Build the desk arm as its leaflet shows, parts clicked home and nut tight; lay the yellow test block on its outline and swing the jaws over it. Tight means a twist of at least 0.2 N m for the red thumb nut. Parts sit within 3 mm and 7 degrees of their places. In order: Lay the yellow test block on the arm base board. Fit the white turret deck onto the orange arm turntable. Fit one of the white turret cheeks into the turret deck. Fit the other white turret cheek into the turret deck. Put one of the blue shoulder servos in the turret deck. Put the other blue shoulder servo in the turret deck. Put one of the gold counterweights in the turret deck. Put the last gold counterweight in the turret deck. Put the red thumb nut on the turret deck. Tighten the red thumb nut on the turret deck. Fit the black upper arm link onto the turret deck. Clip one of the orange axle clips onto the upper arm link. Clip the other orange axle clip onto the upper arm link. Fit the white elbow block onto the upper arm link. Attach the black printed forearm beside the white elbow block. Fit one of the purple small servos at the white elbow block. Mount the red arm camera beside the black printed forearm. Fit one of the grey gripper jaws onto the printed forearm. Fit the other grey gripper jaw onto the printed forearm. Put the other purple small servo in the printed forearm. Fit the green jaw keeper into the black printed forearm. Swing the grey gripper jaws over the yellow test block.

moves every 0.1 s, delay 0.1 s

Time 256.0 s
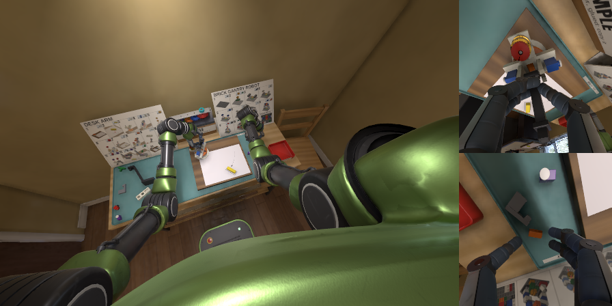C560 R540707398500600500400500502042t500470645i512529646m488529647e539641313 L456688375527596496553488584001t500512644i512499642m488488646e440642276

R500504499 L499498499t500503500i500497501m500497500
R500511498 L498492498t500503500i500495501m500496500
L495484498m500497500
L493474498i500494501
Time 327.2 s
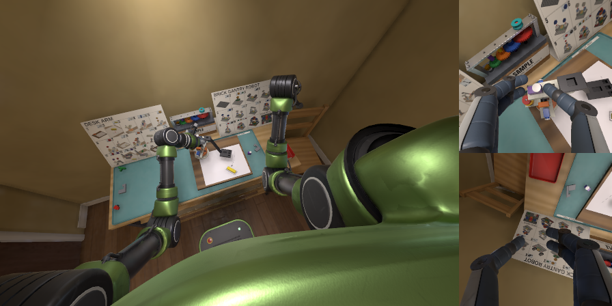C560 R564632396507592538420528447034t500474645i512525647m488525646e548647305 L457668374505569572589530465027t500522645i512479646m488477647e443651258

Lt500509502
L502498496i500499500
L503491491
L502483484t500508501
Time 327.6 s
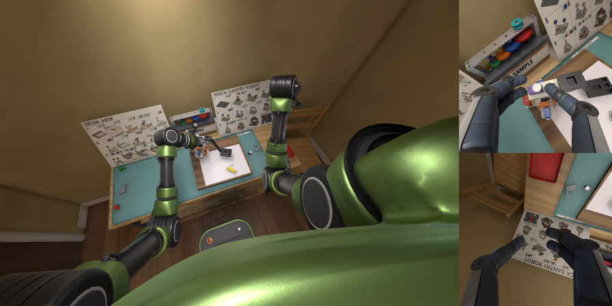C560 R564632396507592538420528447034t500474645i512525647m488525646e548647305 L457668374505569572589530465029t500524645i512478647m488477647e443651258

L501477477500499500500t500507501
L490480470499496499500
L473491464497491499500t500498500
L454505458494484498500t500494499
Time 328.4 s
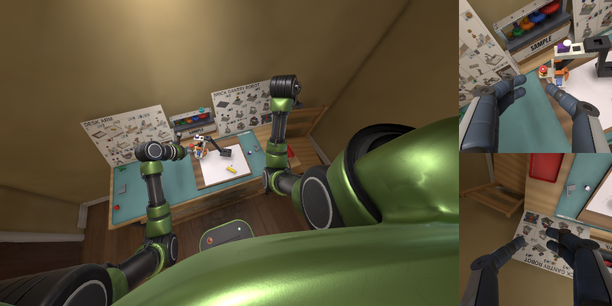C560 R564632396507592538420528447034t500474645i512525647m488525646e548647304 L438667354490575565596525485031t500525646i512477647m488477647e442654243

L428527448489465495500t500501500i500499500
L428527449489464495500i500498500m500498500
L428527449489462494500t500501500i500499500
L427528449490462494500t500501500i500498500
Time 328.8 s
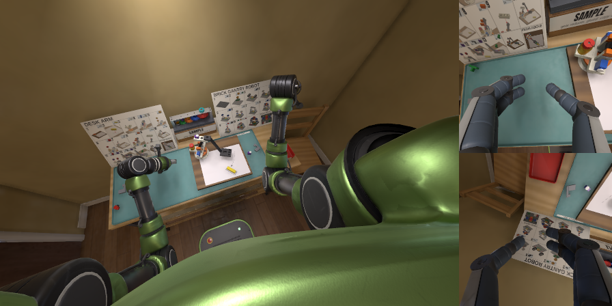C560 R564632396507592538420528447034t500474645i512525647m488525646e548647305 L412676336472584547596520522034t500526646i512475647m488475647e443656231

L427528449490461494500t500501500i500499500m500499500
L426528449491462493500t500502500i500498500m500498500
L426528449491462493500i500499500
L426528449492463493500t500501500m500499500
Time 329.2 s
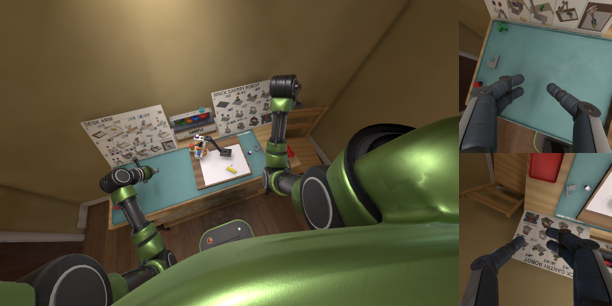C560 R564632396507592538420528447034t500474645i512525647m488525646e548647305 L392684322464589528583517553037t500528646i512474647m488474647e444656228

L426528449493465493500
L425528449494467494500
L425527450495469494500
L430528453495473495500
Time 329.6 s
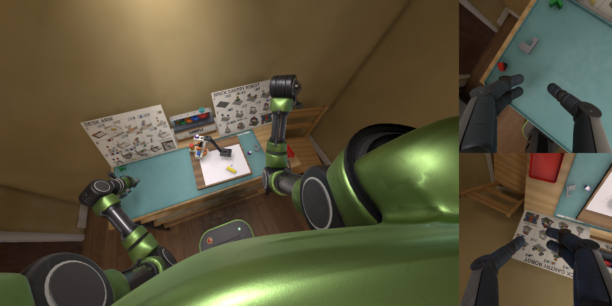C560 R564632396507592538420528447034t500474645i512525647m488525646e548647305 L367694304466594506557516580038t500528646i512473647m488473647e440656231

L440528460496478496500
L454529470497485497500
L470529481
L483525489499496500500
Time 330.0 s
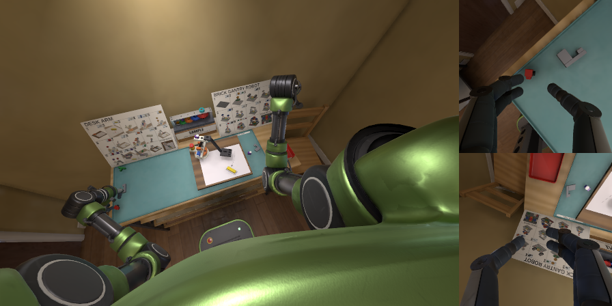C560 R564631396507592538420528447034t500474645i512525647m488525646e548647305 L351703294470595496541516590038t500528646i512473647m488473647e434655235

hold
hold
L499502499
hold
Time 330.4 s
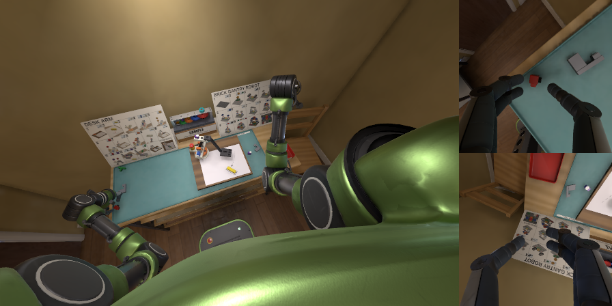C560 R564632396507592538420528447034t500474645i512525647m488525646e548647305 L349707292470595495540517590038t500528646i512473647m488473647e433655235

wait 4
L501499500
hold
hold
L500504499t500497499i500502499m500502499
L499509498501501500500t500494498i500504499m500505499
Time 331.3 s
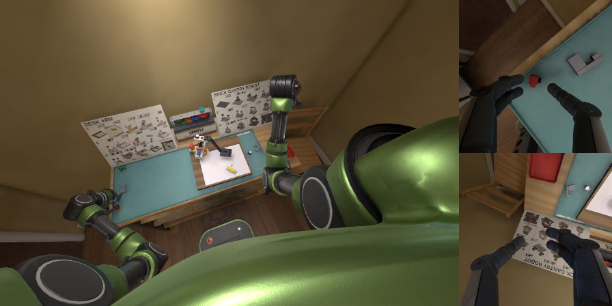C560 R564632396507592538420528447034t500474645i512525647m488525646e548647305 L349708293470595495540517590037t500528645i512474646m488473647e433655235

L498515498t500498500i500501500m500501500
L497518498t500496500i500503500m500503500
L496518498500501500500t500502501i500499501m500499501
L496515498
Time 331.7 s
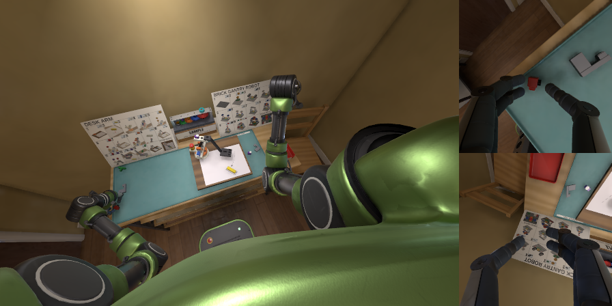C560 R564632396507592538420528447034t500474645i512525647m488525646e548647305 L348712293470595496541516590030t500524645i512476646m488476646e432655235

hold
hold
hold
hold
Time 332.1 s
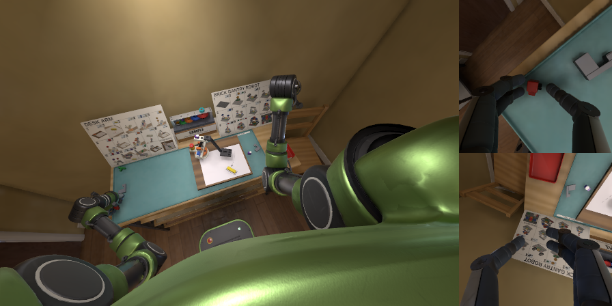C560 R564632396507592538420528447034t500474645i512525647m488525646e548647305 L347715292470595496541517590033t500526645i512475647m488475647e432655235

Lt500496500i500505500m500505500
Lt500495500m500506500
Lt500495500i500506500m500506500
Lt500495500i500506500m500506500
Lt500495500
Lt500497499i500503499m500503499
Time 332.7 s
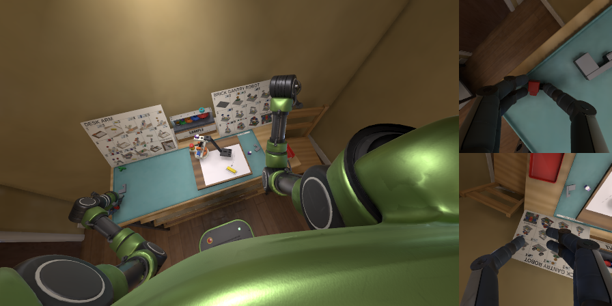C560 R564632396507592538420528447034t500474645i512525647m488525646e548647305 L347715292470595496541517590021t500520646i512481647m488482647e432655235

Lt500495498i500504498m500504498
hold
Lt500494498i500505498m500506498
hold
Li500505499
hold
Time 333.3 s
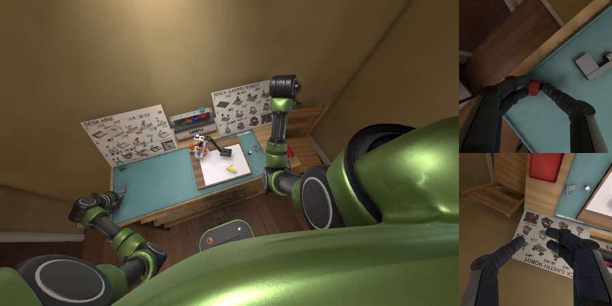C560 R564632396507592538420528447034t500474645i512525647m488525646e548647305 L347715292470595496541517590019t500519645i512482646m488483647e432655235

hold
L504500501
L508500504
L513500507
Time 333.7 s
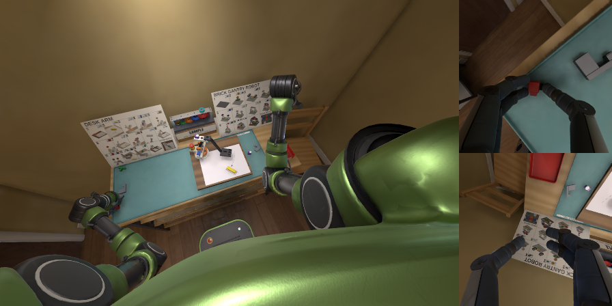C560 R564632396507592538420528447034t500474645i512525647m488525646e548647305 L347715292470595496541517590019t500519645i512482647m488483647e432655235

L515499509
L515499509
L513499507
L509500505
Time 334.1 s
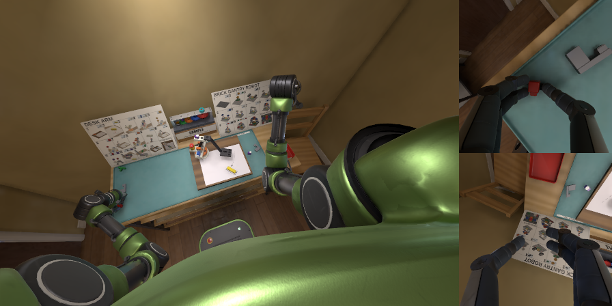C560 R564632396507592538420528447034t500474645i512525647m488525646e548647305 L352715295470595496541517590019t500519645i512482647m488483647e434655234

Lt500496499i500504499m500504499
Lt500498500i500501500m500501500
Lt500501500i500499500m500499500
Lt500502500i500498500m500498500
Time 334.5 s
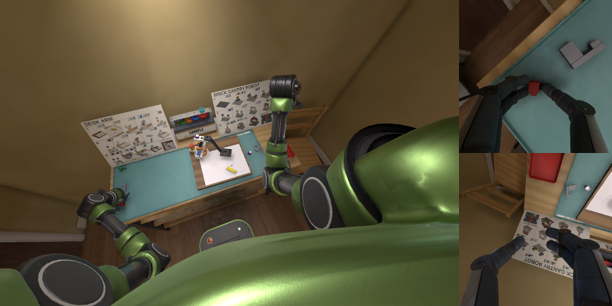C560 R564632396507592538420528447034t500474645i512525647m488525646e548647305 L353715296469595496541517590020t500520646i512482647m488482647e435655234

Lt500504500i500497500m500497500
Lt500504500i500497500m500497500
Lt500502500i500497500
Lm500497500
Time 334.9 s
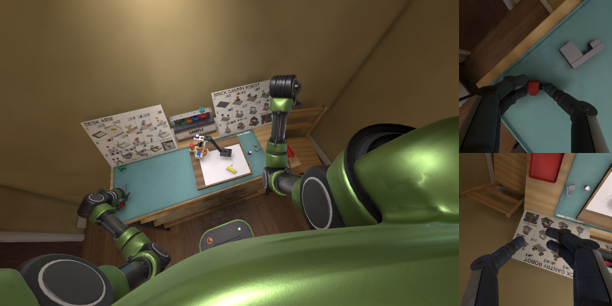C560 R564632396507592538420528447034t500474645i512525647m488525646e548647305 L353715296470595496541517590027t500524646i512478647m488479647e435655234

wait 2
L502492499
L504484500500501499500t500502500i500498500m500498500
L502476501500506491500
L498472502499512483500t500504500i500497500m500497500
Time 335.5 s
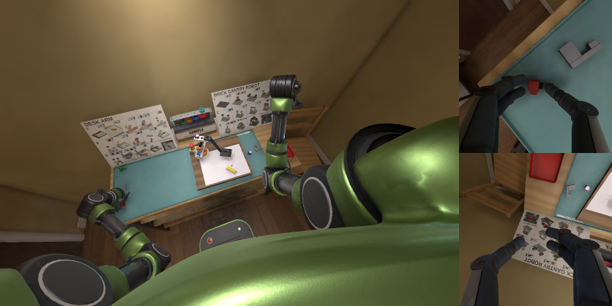C560 R564632396507592538420528447034t500474645i512525647m488525646e548647305 L354713296470595497542516589031t500525646i512476647m488476647e435655234

L491473502499519476500
L487480502500522474500
L488493501501517479500
L492505500
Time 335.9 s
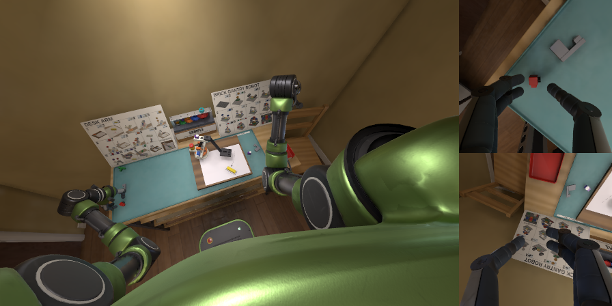C560 R564632396507592538420528447034t500474645i512525647m488525646e548647305 L353706297489599499557507582037t500528646i512474647m488474647e423653240

L498509499
L501507499500502498500
hold
hold
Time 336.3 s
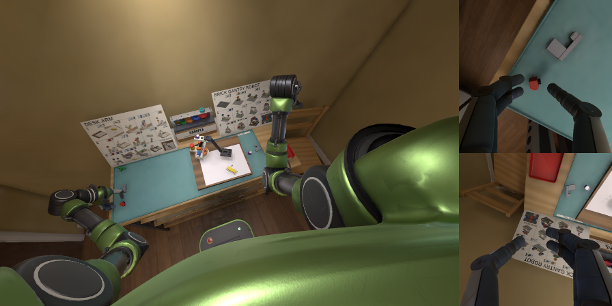C560 R564631396507592538420528447034t500474645i512525647m488525646e548647305 L351708298500600500565500576037t500528646i512474647m488473647e416650243

hold
hold
L500505499i500502500m500501500
L500510498500501500500t500496499i500504499m500504499
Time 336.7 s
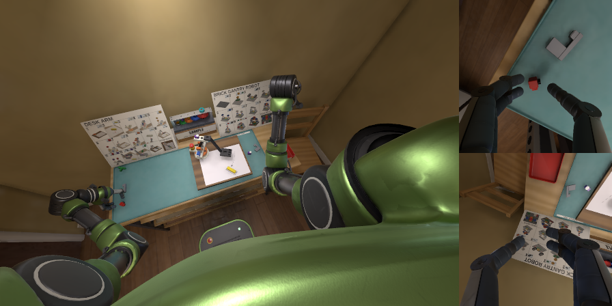C560 R564632396507592538420528447034t500474645i512525647m488525646e548647305 L351708298500600500565500576037t500528646i512474647m488473647e416650243

L500516498t500498500i500501500m500502500
L499519499t500496499i500503499m500504499
L500519499500501500500t500500501i500499500m500499500
L500517499m500499500
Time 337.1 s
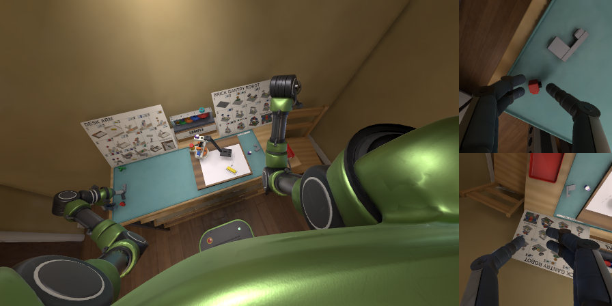C560 R564631396507592538420528447034t500474645i512525647m488525646e548647305 L351713298500600500566500575031t500525645i512477647m488477646e415650244

L500511499t500501500
hold
hold
L501500499
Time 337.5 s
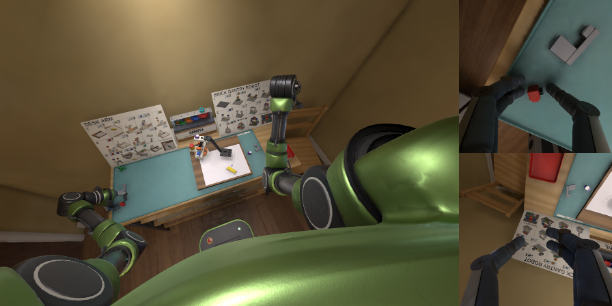C560 R564632396507592538420528447034t500474645i512525647m488525646e548647305 L351717297500600500566500575033t500526645i512476647m488475647e415649244

Lt500492500i500505500m500505500
Lt500490500
Lt500496500i500505500m500505500
Lt500496500i500505500m500505500
Li500506500m500505500
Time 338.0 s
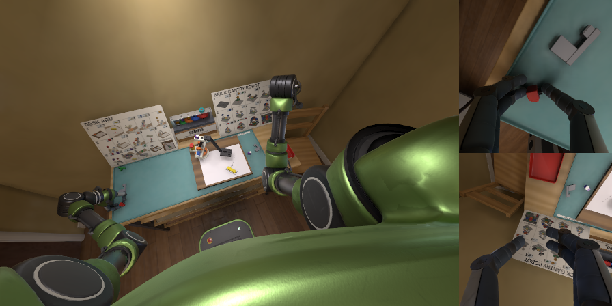C560 R564631396507592538420528447034t500474645i512525647m488525646e548647305 L351717297500600500566500575022t500518645i512478647m488479647e415649244

Lt500500501m500502500
Lt500499499i500502499
Lt500493497i500503498m500506497
Lt500488495i500508497m500511496
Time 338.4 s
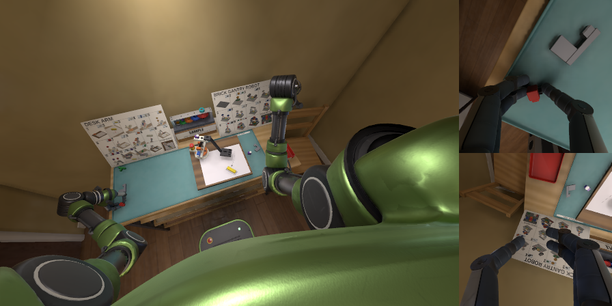C560 R564632396507592538420528447034t500474645i512525647m488525646e548647305 L351717297500600500566500575019t500518646i512482647m488481647e415649244

Lt500485494i500511496m500515495
hold
Lm500516495
hold
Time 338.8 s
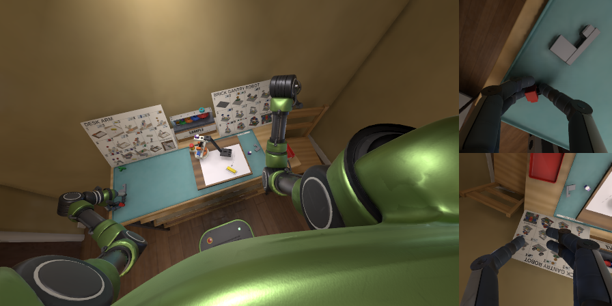C560 R564632396507592538420528447034t500474645i512525647m488525646e548647305 L351717297500600500566500575010t500514644i512492643m488480647e415649244

L500495499t500489496m500517494
L501487499
L507478503502502502500
L518473509504504504500
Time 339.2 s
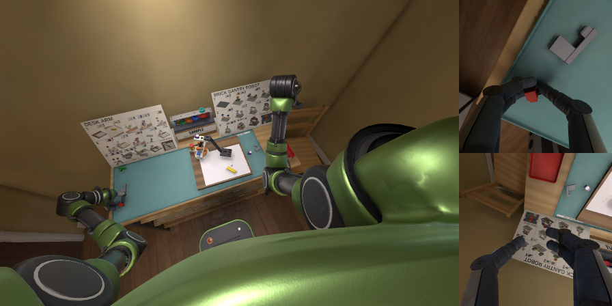C560 R564631396507592538420528447034t500474645i512525647m488525646e548647305 L351714298500600500566500575009t500513644i512493642m488480647e416650243

L535470519508509507500
L553468529513514510500
L567466536518519513500t500490496i500499500
L574465540521522516500
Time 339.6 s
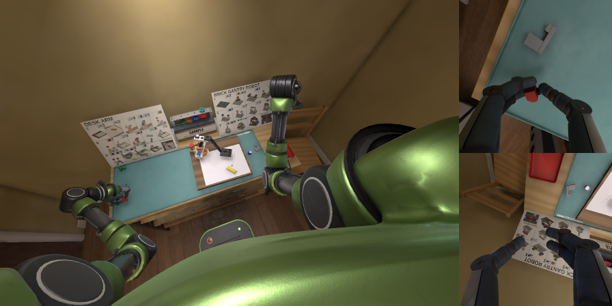C560 R564631396507592538420528447034t500474645i512525647m488525646e548647305 L364705305491599512575499566009t500513644i512493642m488480647e428654239

L578465542524524517500
L578465542526526518500
L579465542528527518500
L578465542530527518500
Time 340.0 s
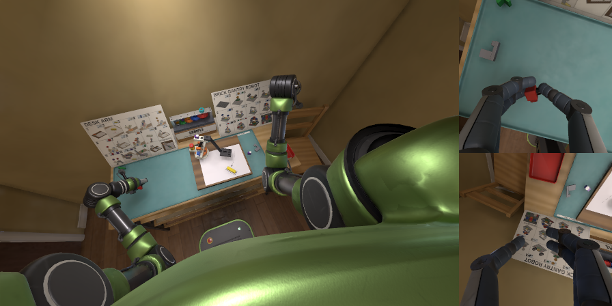C560 R564632396507592538420528447034t500474645i512525647m488525646e548647305 L384696318481591536588500547010t500513644i512492642m488480647e440656232

L578465543532527518500
L577466543533526517500
L577466543533526516500
L576466543533524515500
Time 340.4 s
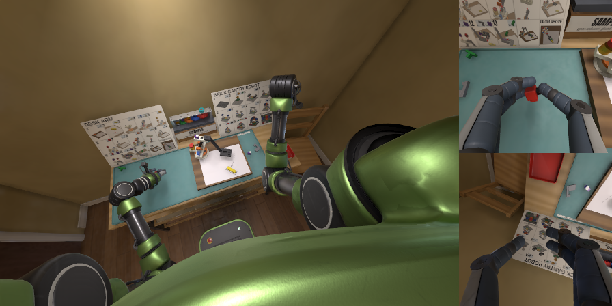C560 R564632396507592538420528447034t500474645i512525647m488525646e547647305 L411683334480567572598508519010t500513644i512492642m488480647e450655218

L576466543533523514500i500501500m500518493
L576467544532521513500
L576468544531520512500
L576467544530518510500
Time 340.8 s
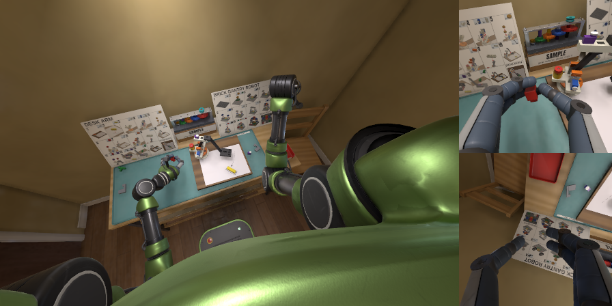C560 R564632396507592538420528447034t500474645i512525647m488525646e548647305 L434672348492537593598520501010t500513644i512493642m488480647e449655215

L576467545528516509500
L576466545526514507500
L573469543523512506500
L568473540519510505500
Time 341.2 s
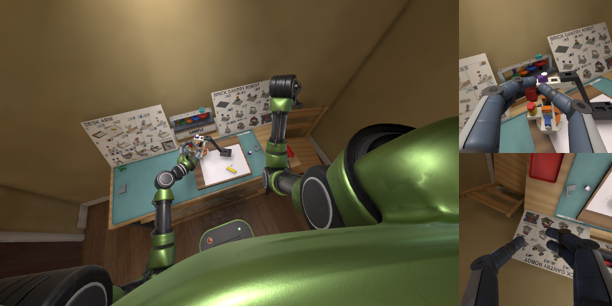C560 R564632396507592538420528447034t500474645i512525647m488525646e548647305 L458662362505510599595529493009t500513644i512493642m488480647e445656222

L554486531514507504500t500491497i500499501
L535502520
L518512510
L507512503502502500500
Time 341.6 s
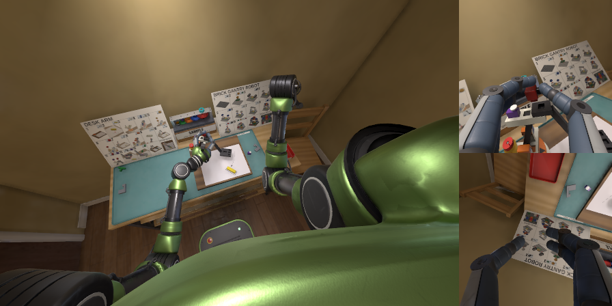C560 R564632396507592538420528447034t500474645i512525647m488525646e547647304 L471659370510499599594534491010t500514644i512492643m488480647e444656229

Lt500492497m500517494
Li500499500m500516494
hold
Lt500493497
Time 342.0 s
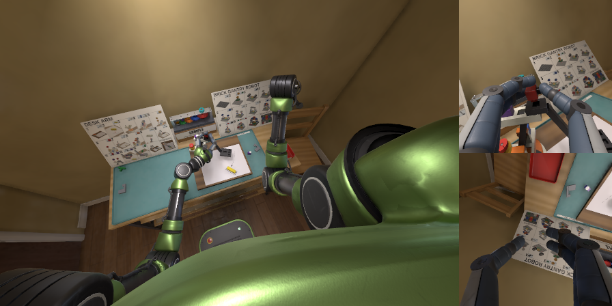C560 R564632396507592538420528447034t500474645i512525647m488525646e548647305 L472661371511497599594533490011t500514644i512491643m488480647e444656231

hold
L500501499500499501500t500491497i500501500m500517494
L501502500500498502500t500489497m500517494
L501504500500498503500t500489496i500502500m500518494
L501505499500498502500
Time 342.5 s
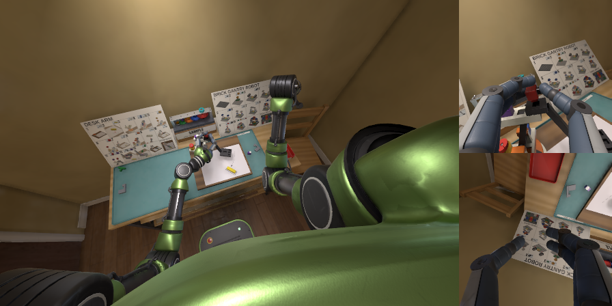C560 R564632396507592538420528447034t500474645i512525647m488525646e547647305 L472662371510498599593535491011t500514645i512492643m488480647e444656231

L500506499t500491497i500500499m500516495
L500507499t500493497i500498500m500514495
L500507499t500495498i500497501
L500506499t500495499i500497502m500513496
